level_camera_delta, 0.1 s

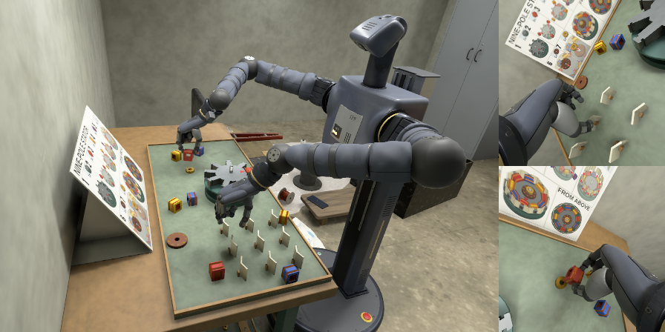R -176 528 1038, 0 100 0, -100 0 2, 16, tips 15 25 124, 15 66 125, 7 45 63, -10 42 56, -22 41 51. L -1 534 658, -2 99 -14, 99 0 -12, 26, tips 15 -18 124, 15 -75 125, 6 -44 74, -10 -41 66, -21 -39 60. Base. Camera 628, 4 48 87, 100 -9 0

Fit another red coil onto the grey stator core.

R530500478499458499485t502520494i503481494m500500500r500501499l500501499 L491508451507477500501t499500500i500500500m500500499r500500500l500500500 B500500500
